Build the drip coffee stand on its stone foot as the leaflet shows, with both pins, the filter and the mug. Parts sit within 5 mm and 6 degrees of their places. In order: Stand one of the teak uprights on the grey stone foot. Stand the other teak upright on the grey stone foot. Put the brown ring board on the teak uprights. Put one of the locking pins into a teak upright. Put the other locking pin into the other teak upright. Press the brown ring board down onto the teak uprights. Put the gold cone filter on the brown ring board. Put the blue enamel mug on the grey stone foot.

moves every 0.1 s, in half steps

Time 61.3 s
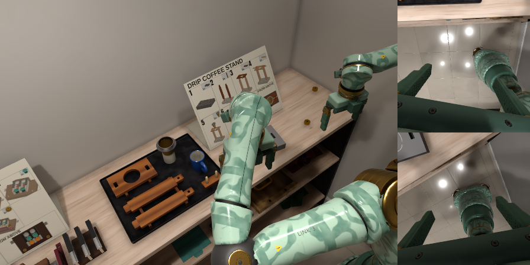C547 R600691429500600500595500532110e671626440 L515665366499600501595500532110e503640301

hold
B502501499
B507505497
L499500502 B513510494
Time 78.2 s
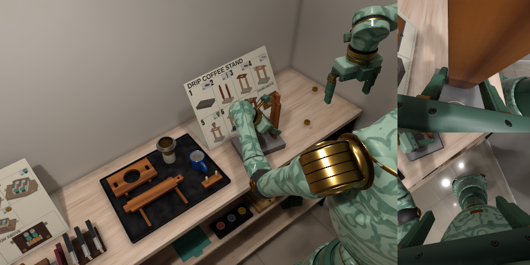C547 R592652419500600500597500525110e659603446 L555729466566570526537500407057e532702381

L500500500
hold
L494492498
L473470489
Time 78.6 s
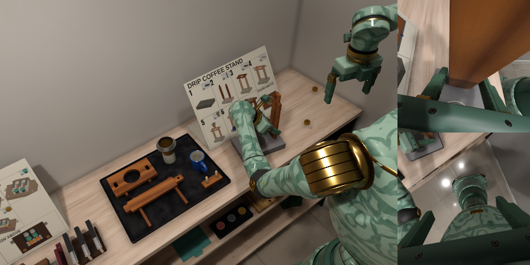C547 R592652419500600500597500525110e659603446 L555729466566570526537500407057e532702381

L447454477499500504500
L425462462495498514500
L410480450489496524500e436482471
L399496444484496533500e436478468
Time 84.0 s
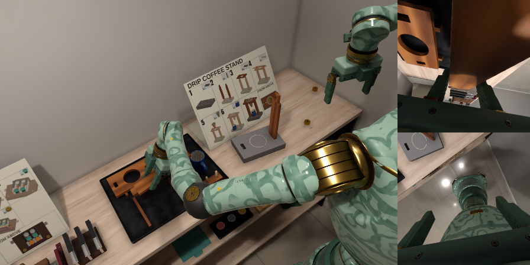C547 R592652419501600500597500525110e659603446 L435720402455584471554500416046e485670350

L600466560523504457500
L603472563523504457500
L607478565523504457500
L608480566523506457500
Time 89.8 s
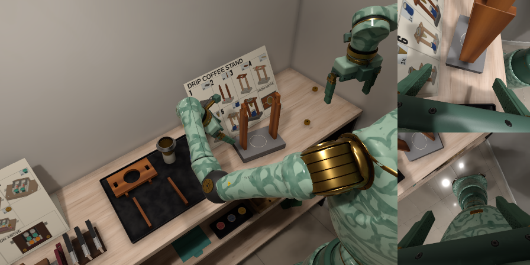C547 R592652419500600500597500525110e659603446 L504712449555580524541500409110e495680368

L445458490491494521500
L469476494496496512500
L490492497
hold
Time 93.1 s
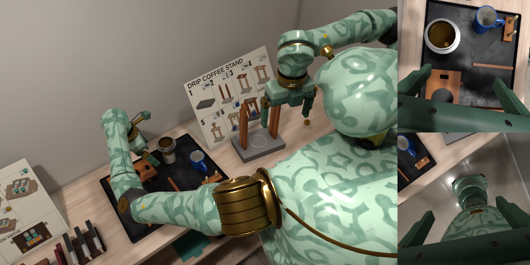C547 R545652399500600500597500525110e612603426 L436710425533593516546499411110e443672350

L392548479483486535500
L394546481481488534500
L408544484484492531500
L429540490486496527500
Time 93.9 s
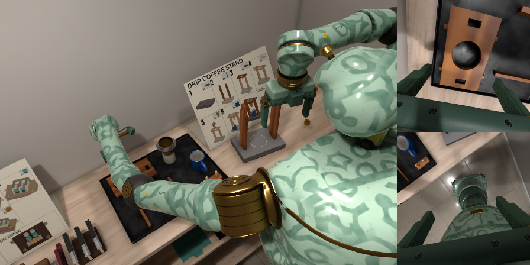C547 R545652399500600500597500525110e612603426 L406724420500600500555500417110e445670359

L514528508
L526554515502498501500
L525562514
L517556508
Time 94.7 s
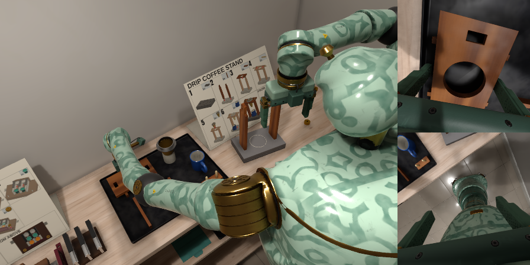C547 R545652399500600500597500525110e612603426 L411742422500600500556500417110e451674363

L501500498
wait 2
L500498500500500500460
L500498500500500500460
L500500500500500500460
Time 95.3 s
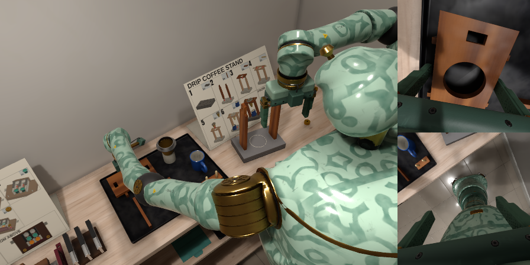C547 R545652399500600500597500525110e612603426 L411743422500600500556500417110e451674364

hold
hold
hold
L501498498500500500460
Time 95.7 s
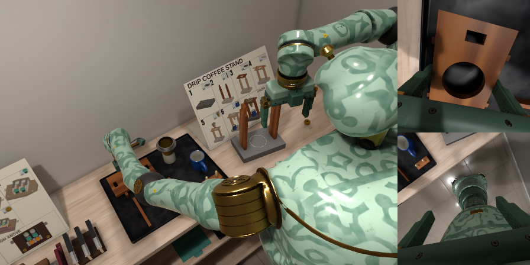C547 R545652399500600500597500525110e612603426 L411743422500600500556500417100e451674364

L501498498500500500490
L500498500500500500490
L500498500500500500490
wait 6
L501496498
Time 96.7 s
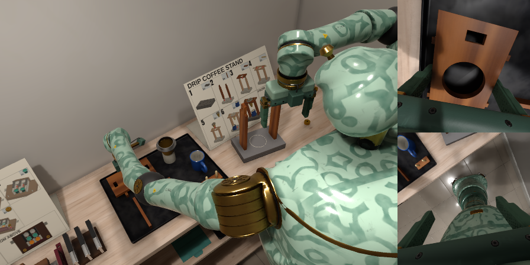C547 R545652399500600500597500525110e612603426 L411743422500600500556500417100e451674364

hold
hold
hold
L501470498
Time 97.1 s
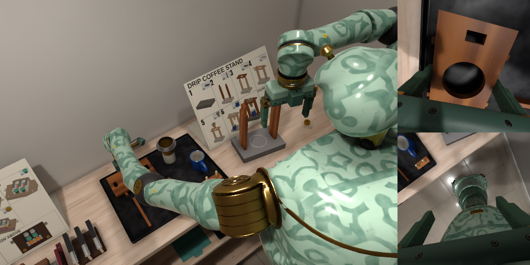C547 R545653399500600500597500525110e612603426 L411742422500600500556500417100e451674364

L504438498
L516414499
L532404505
L549404508498502499500
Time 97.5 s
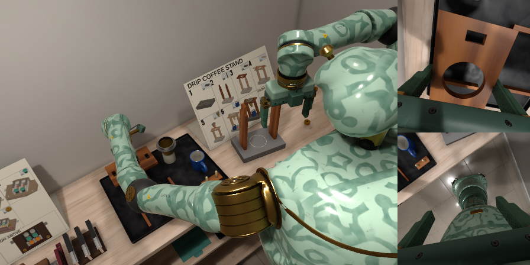C547 R545652399501600500597500525110e612603426 L415723423499600500556501417100e447673358

L565410510497502498500
L577420514497502498500
L583428517497502498500
L591434520
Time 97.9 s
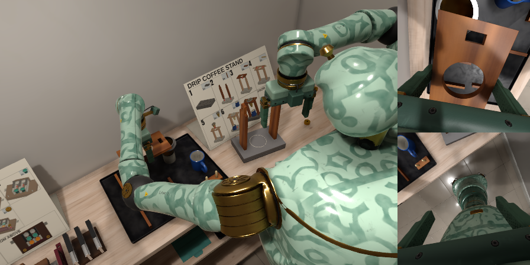C547 R545653399501600500597499525110e612603426 L432707427499600499555499416100e445670358

L594440522497502498500
L597446525498504496500
L600450524e501460531
L602456526
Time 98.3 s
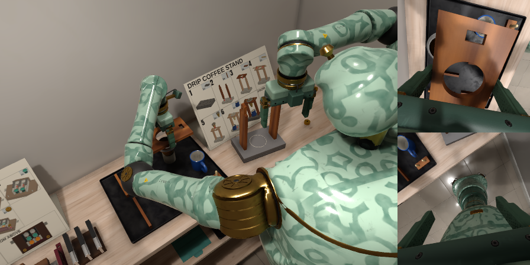C547 R545652399501600500597499525110e612603425 L453696433500600498554498416100e445663364

L603458527500502497500
L605462528
L604466530501504498500
L604468530501504498500
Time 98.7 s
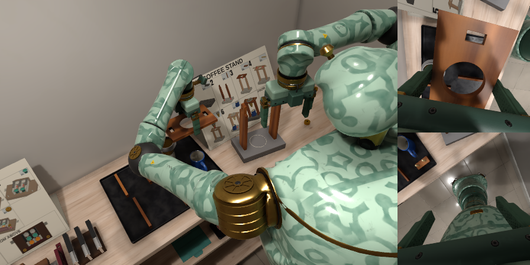C547 R545653399501600500597499525110e612603426 L475688440501600499552498414100e450656375

L604470530501504498500
L605474531501504498500
L605476531501504498500
L604478533501504498500
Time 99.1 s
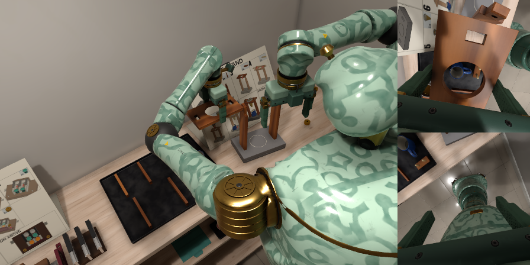C547 R545653399501600500597499525110e612603425 L495683446502600499550498413100e461650387

L604478533503506500500
L605480531503508500500
L605480531503508500500
L605484531503510500500e592490538
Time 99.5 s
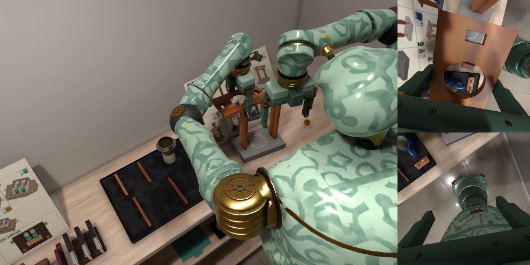C547 R545652399501600500597499525110e612603425 L521679455502600499544498410100e477645397

L602490529503512502500e597494532
L584504522503512502500e584502522
L562516515503510502500
L532516507502506501500
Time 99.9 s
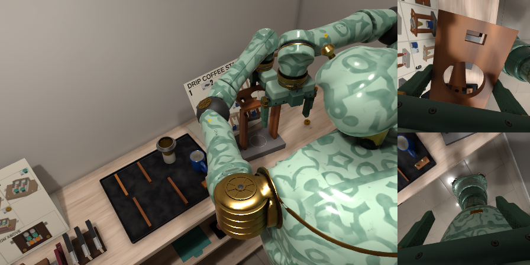C547 R545652399500600500597500525110e612602425 L538681459500600500537500407100e496645403

L509506502
L500500500
hold
L501500498
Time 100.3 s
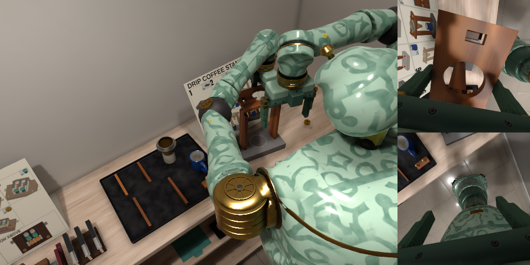C547 R545652399500600500597500525110e612603426 L538681459500600500537500407100e497645403

L500502500
L499506502
L499506502
L500506500
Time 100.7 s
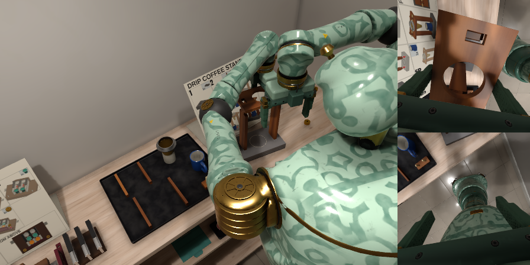C547 R545653399500600500597500525110e612603426 L538683460500600500537500407100e498646403

L500506500
L500506500
L500508500
L500510500
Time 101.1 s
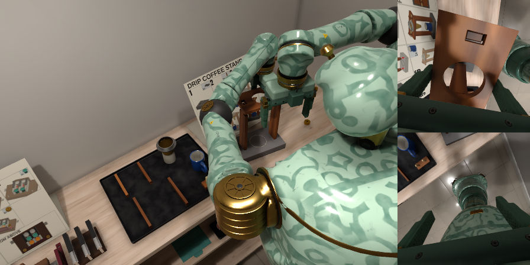C547 R545652399500600500597500525110e612603426 L538684460500600500537500407100e498647403

L500510497
L500508497
L500508500
L500510500
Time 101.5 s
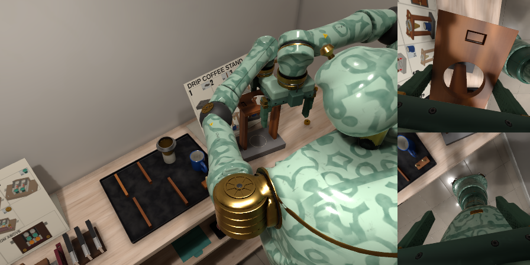C547 R545652399500600500597500525110e612603426 L537687460500600500537500407100e498649402

L501510498
L501508498
L501508498
L501510498
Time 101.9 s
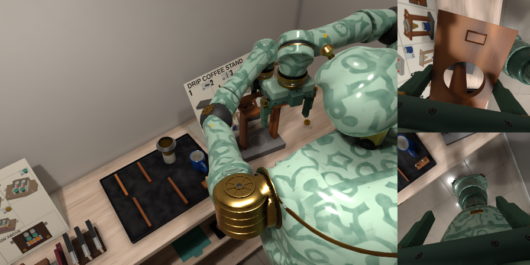C547 R545652399500600500597500525110e612603426 L538690460500600500537500407100e498651402

L498510499
L498510499
L500508500
L501508498
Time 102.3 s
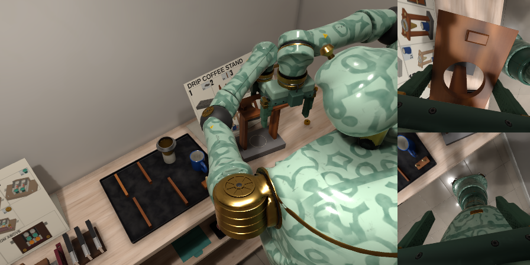C547 R545652399500600500597500525110e612603426 L537692460500600500537500407100e498652402

L501510498
L501510498
L500510500
L500510500
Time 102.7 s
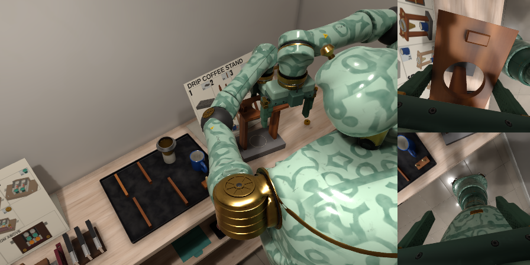C547 R545652399500600500597500525110e612602426 L538693460500600500537500407100e498653402

L500498500
hold
hold
L500498497
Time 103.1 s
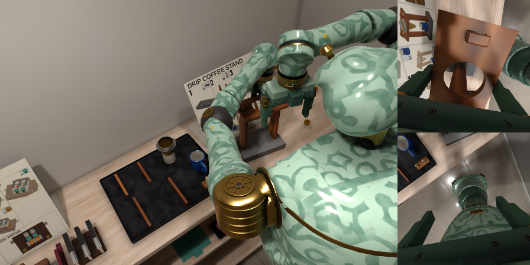C547 R545653399500600500597500525110e612603426 L538693460500600500537500407100e498653402

hold
hold
L500500500500500500511
hold
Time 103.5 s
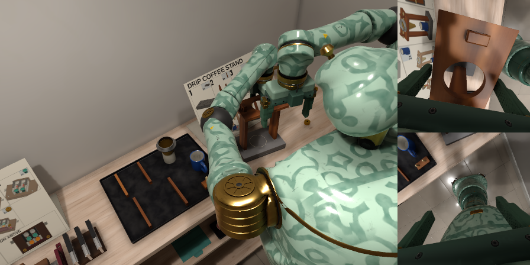C547 R545652399500600500597500525110e612602426 L537693460500600500537500407110e498653402

L500498497
hold
hold
hold
L500496500
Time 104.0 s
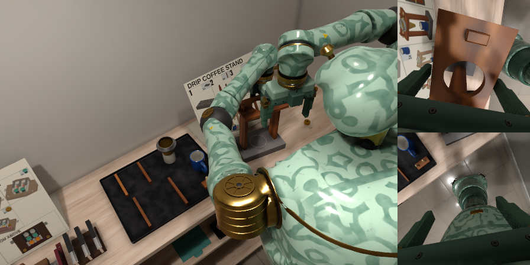C547 R545652399500600500597500525110e612603426 L537693460500600500537500407110e498653402

L500470500
L498440496500498500497
L482430481501492496500
L460438464502484491484
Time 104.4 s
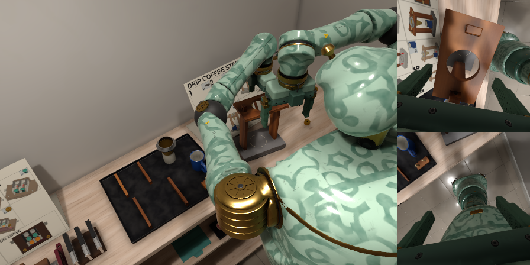C547 R545652399500600500597500525110e612603426 L535681457502600501541500409094e494647402

L439468448504476488500
L429500435505470486484
L430522430504468485500e389540441
L432534432505468486484e400548433
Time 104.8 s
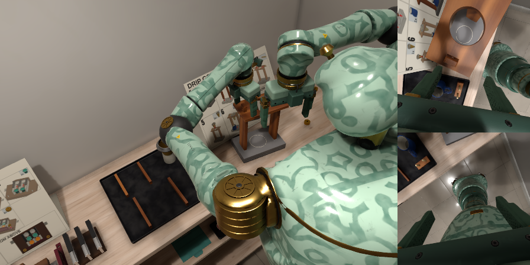C547 R545652399500600500597500525110e612603426 L520681444511599508560500420062e470650393

L433542433506470489500e409550424
L435548434506472489485e420550417
L436552435506474492500e430548410
L438554437506474492486
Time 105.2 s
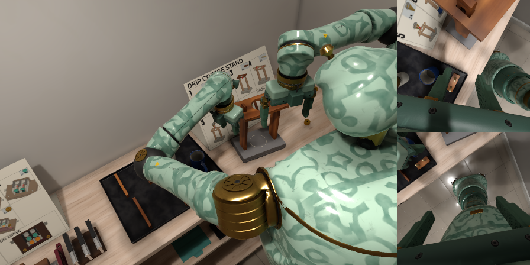C547 R545652399500600500597500525110e612603426 L508690432514598516574501432044e452661375

L440556441506476492500
L440558441506478495500
L441560442506480495500
L443562443506482495500
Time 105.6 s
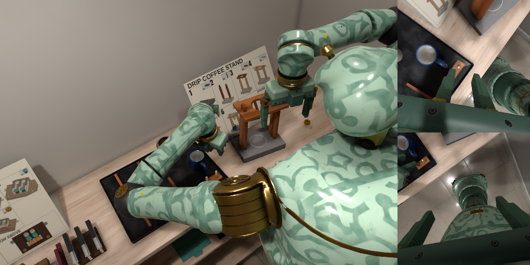C547 R545653399500600500597500525110e612603426 L493705417515596525585500448030e441668352

L445568447506482495500
L449572455505484496500
L462570471504490495500
L477562484502494497500
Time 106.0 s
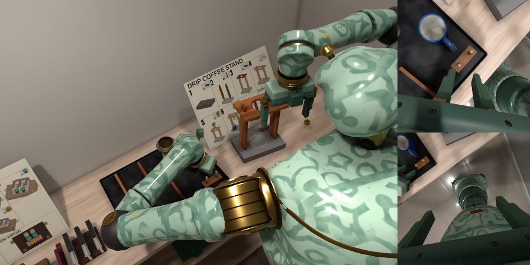C547 R545652399500600500597500525110e612602426 L483720409515594530590499456030e437669332

L489538494e505514481
L497514498
hold
hold
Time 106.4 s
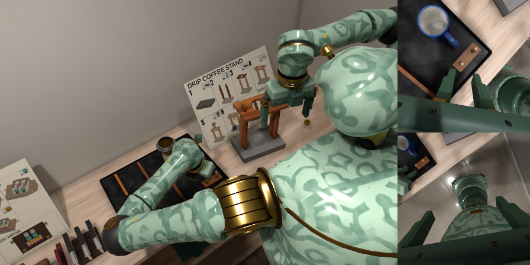C547 R545652399500600500597500525110e612602426 L482724409515594531590500457030e438670329

L505504514517500491500
L509512527533500483500
L508524526532500485500
L505534519526500490500
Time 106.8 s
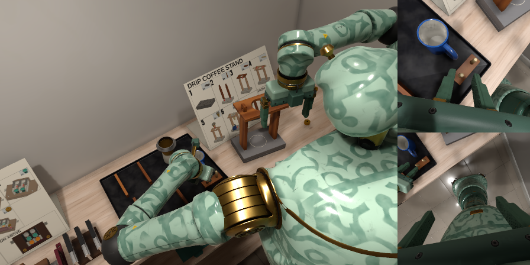C547 R545652399500600500597500525110e612602426 L483728413524585548590500456030e438672324

L503540510515500494500
L502538501
L501524498
L501508498500500500470
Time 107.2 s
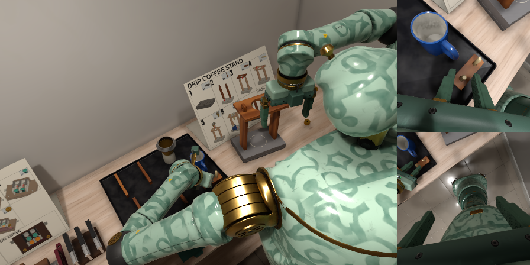C547 R545652399500600500597500525110e612602426 L483735414525582551590500456028e440675321

hold
L502500501
hold
L500500500
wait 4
L500502500
hold
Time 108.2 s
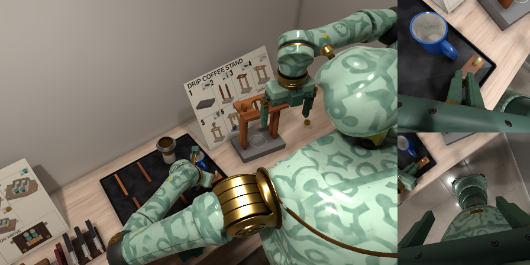C547 R545652399500600500597500525110e612602426 L483735414525582551590500456008e440675322

hold
L500474500
L500448500497496500500
L497442508486480505500
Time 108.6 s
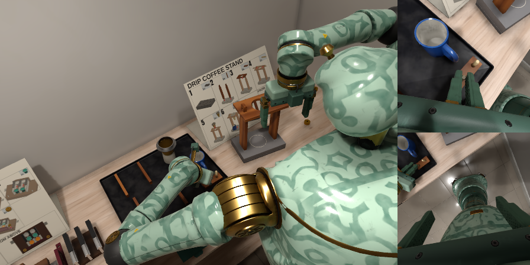C547 R545653399500600500597500525110e612602426 L483729414524582551590500457008e439673322

L495448514475462509500
L495460519468452508500
L499470524464448507500
L503474525462446503500
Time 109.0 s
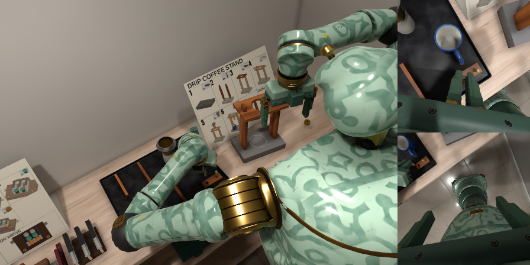C547 R545652399500600500597500525110e612602426 L482721417508591540599498484008e442676337

L506474525462446501500
L510474523461448498500
L513474523462448493500
L516474525465446490500
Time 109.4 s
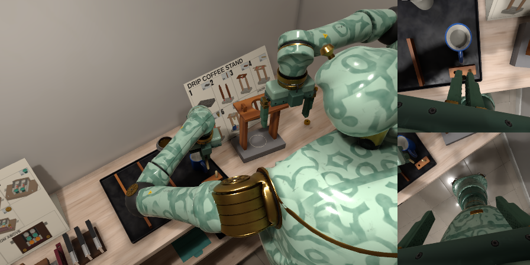C547 R545652399501600500597499525110e612602425 L484715423499600510595498530008e447673358

L519472525467446487500
L522470524468446483500
L524470524470446480500
L525470527473448476500
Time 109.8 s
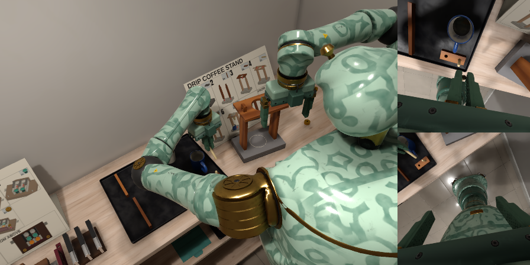C547 R545652399500600500597500525110e612602425 L489710428511599490578498563008e451664371

L526468528477448474500e516484528
L531466529479446471500
L531466529482446471500
L531464529486446469500
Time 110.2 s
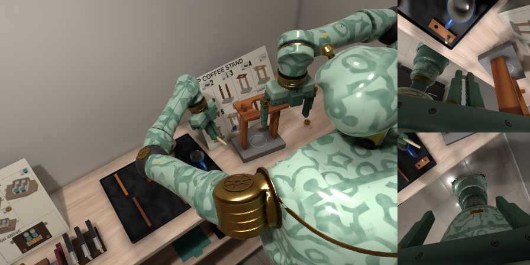C547 R545652399500600500597500525110e612602426 L496702435540590482542499591008e454661376

L531462532489446466500
L531460532491446465500
L531460529496444466500
L531458529501444466500
